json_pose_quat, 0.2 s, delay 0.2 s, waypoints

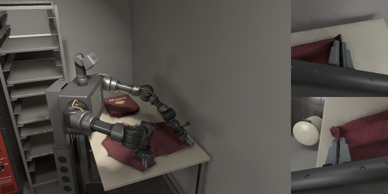R 468 -190 38, 0 0 -100, -82 58 0, 5. L 782 93 31, 67 3 -75, 4 -100 0, 4. Base. Camera 552 -1363 1079, -7 90 -43, 100 8 1
{"right": {"position": [0.468, -0.190, 0.038], "rotation": [0.001, 0.459, -0.888, 0.000], "gripper": 0.005}, "left": {"position": [0.782, 0.093, 0.031], "rotation": [0.007, -0.934, -0.018, -0.357], "gripper": 0.004}, "base": [0.000, 0.000, 0.000]}

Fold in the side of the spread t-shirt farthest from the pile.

{"right": {"position": [0.467, -0.188, 0.050], "rotation": [0.002, 0.464, -0.886, 0.000], "gripper": 0.006}, "left": {"position": [0.782, 0.094, 0.038], "rotation": [0.007, -0.933, -0.019, -0.358], "gripper": 0.006}, "base": [0.000, 0.000, -0.001]}
